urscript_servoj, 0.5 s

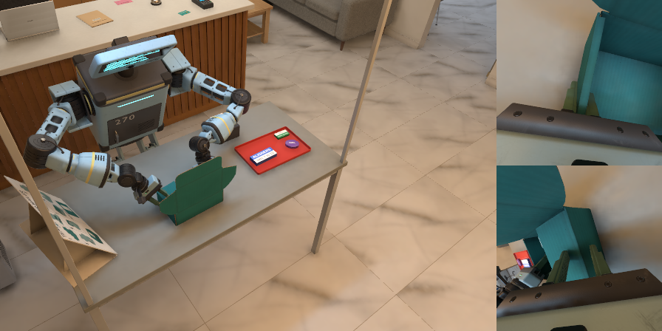R joints 128 37 -124 108 -91 26 -101, 524 -81 909, 27 54 -80, -8 -82 -57, 40. L joints 100 39 -96 114 48 -76 83, 512 158 847, 43 2 -90, 3 -100 0, 9. Torso joints 431. Base. Camera 1581 -467 2178, -57 44 -70, 58 81 4
servoj([2.2258, 0.6460, -2.1584, 1.8785, -1.5815, 0.4541, -1.7638]) # right
rq_move(163) # right
servoj([1.7374, 0.6883, -1.6800, 1.9824, 0.8354, -1.3347, 1.4539]) # left
rq_move(234) # left
set_torso([0.431])
set_base([0.000, 0.000, 0.0000])

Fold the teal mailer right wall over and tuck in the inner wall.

servoj([2.2636, 0.5423, -2.1896, 1.8541, -1.6590, 0.5459, -1.6663]) # right
rq_move(146) # right
servoj([1.7256, 0.6894, -1.6875, 1.9812, 0.8085, -1.3181, 1.4617]) # left
rq_move(237) # left
set_base([0.000, 0.000, -0.0002])
